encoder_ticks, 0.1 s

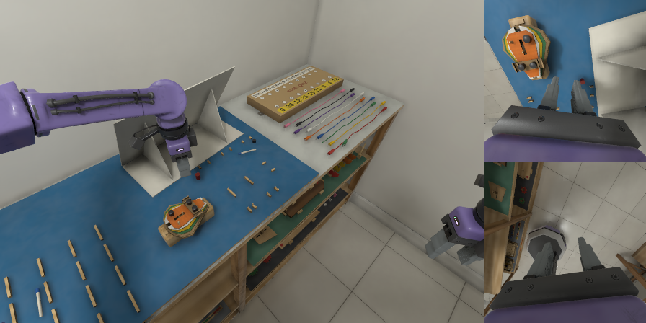R joints 146 104 45 128 39 133 -10, 358 -400 146, 0 0 -100, -17 -99 0, 50. L joints 123 32 48 87 -34 -85 0, 557 192 143, -1 0 -100, 90 43 -1, 27. Torso joints 726. Base. Camera 131 5 623, 69 4 -72, 6 -100 0
3708,3227,2561,3509,2487,3558,1936,50,3449,2409,2597,3043,1656,1080,2048,27,726,0,0,2048

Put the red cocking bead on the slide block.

3709,3225,2559,3507,2489,3556,1938,50,3339,2286,2587,2809,1703,1092,2122,27,726,0,0,2048
